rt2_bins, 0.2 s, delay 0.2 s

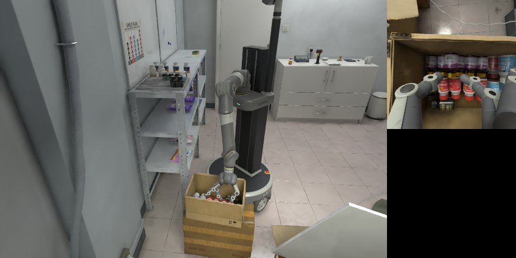R 517 360 518, 26 21 -94, 61 -79 0, 39, tips 0 -32 176, 30 124 157, 0 30 178, -30 124 157. Base. Camera 1325 1140 1577, -53 -72 -46, -80 60 -3

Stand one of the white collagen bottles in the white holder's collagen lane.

0 128 128 127 128 128 128 189 128 128 128 128 128 128 128 128 128 128 128 128 128 128 128
